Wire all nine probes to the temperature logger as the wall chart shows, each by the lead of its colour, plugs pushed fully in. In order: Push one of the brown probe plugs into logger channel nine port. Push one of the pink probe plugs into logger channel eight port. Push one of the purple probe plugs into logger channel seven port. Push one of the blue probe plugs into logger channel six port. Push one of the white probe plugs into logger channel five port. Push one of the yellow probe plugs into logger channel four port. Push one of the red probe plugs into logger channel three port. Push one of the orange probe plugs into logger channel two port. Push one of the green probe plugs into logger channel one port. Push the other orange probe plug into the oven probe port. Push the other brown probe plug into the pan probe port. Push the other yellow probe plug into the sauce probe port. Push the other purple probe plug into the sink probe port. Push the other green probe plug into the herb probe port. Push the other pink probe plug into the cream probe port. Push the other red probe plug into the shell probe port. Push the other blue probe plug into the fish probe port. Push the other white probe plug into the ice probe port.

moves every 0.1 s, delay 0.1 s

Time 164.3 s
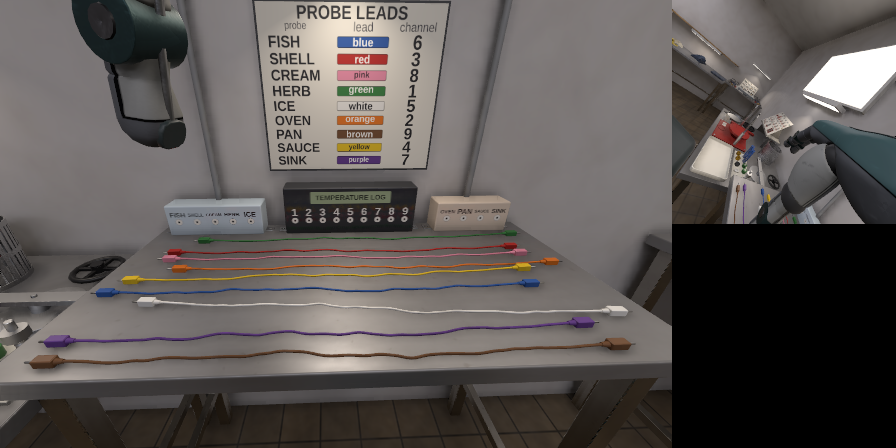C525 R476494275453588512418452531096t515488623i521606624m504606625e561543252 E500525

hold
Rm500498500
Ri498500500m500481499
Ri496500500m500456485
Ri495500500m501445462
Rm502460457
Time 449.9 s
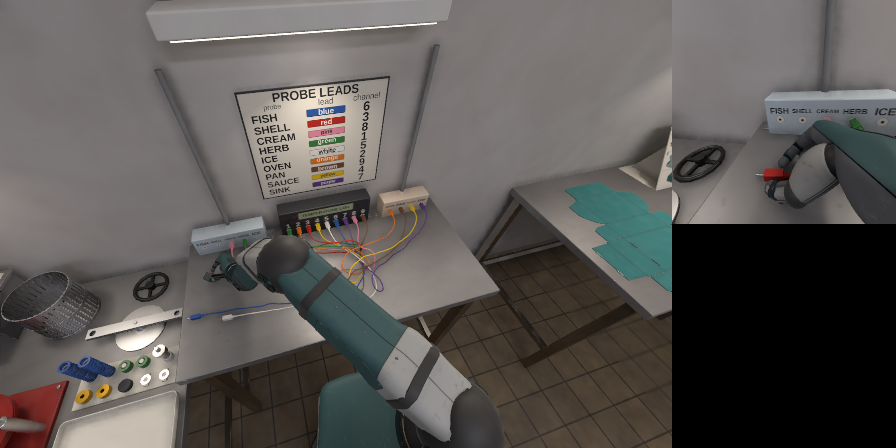C549 R394700369430570490486499599012t516528624i515567625m506543574e480596312 E500548

Rt498504500i500495500
Rt498504500
Rt498504500i500495500
Rt499505500i501495500
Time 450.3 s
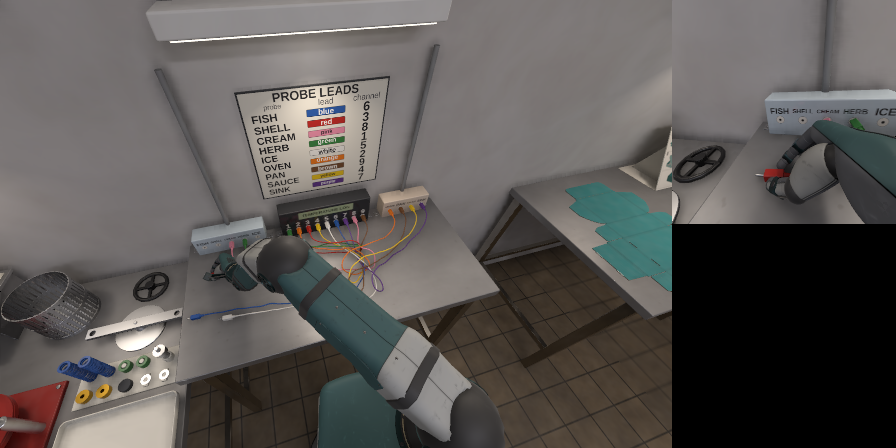C549 R394700369429570491486499599005t517532625i515562626m506543574e480597312 E500548

Rt499505500i501494500
Rt499507498i501493498
Rt500519492i503482492m500500497
Rt502530486i505471485
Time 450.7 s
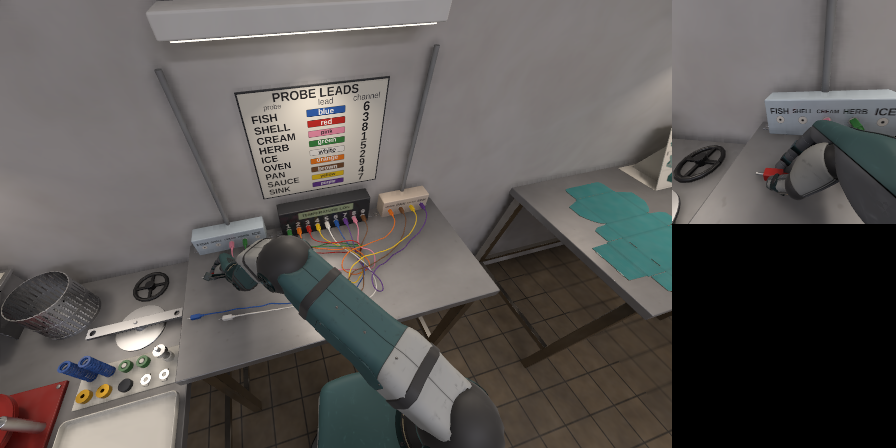C549 R394700369429570490486499599002t517534625i516559626m506543574e480596312 E500548

Rt502532484i506470484m500500497
Rt502532485i506470484m500500497
Rm500500497
Rm500500497
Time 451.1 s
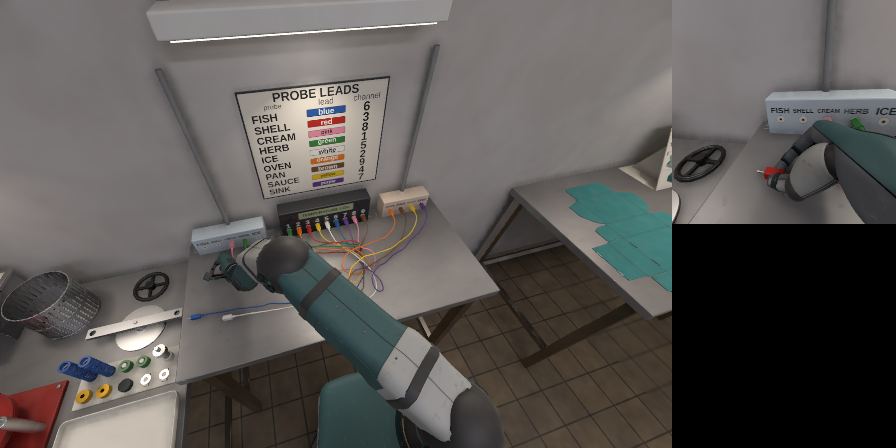C549 R394700369429570490486499599000t517536624i516557625m506544570e480597312 E500548

hold
Rt502532484i506470484m500500497
R501500500
R501492500499501500500
R501483500498502501500t501529487i505472486m500500497
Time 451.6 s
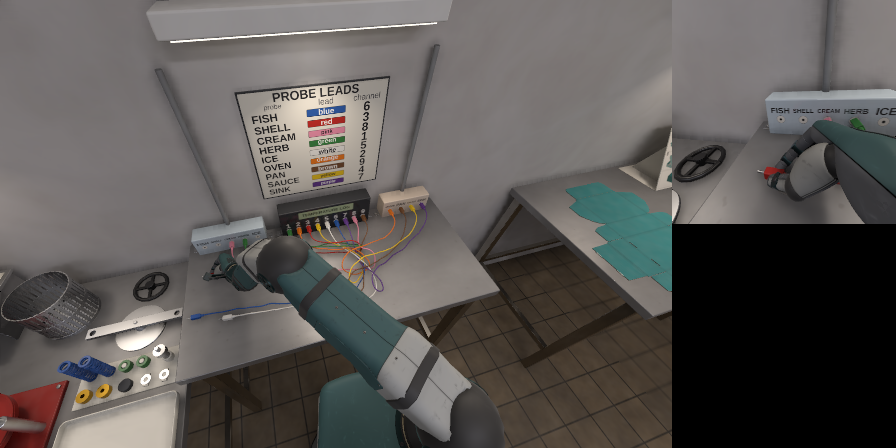C549 R394700369430570490486499599000t517536624i516557625m507544566e480596312 E500548

R502482500495504502500t500521491i504478490
R502487501492506504500t499514495i502486495m500500497
R501490501489508506500m500501498
R502492501488510506500t500515495
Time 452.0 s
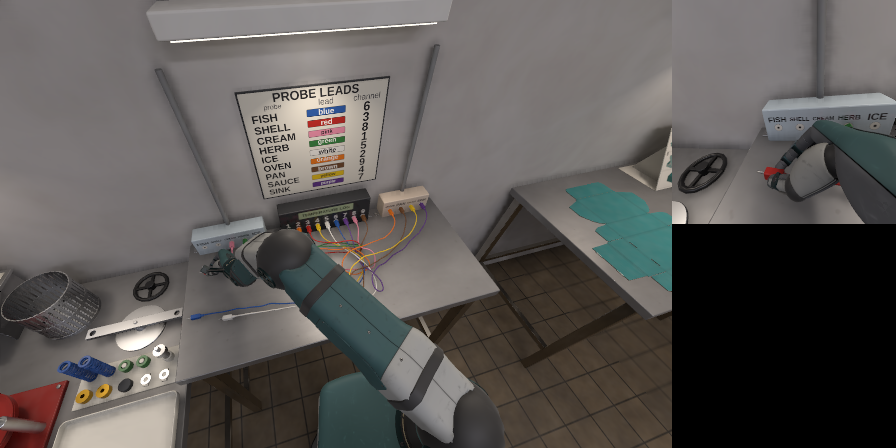C549 R394693369426567489491506599000t517536624i516558625m507544563e481591311 E500548

R502493501488510506500m500501500
R503494501487510507500
R502495500487511507500
R502495500488511506500
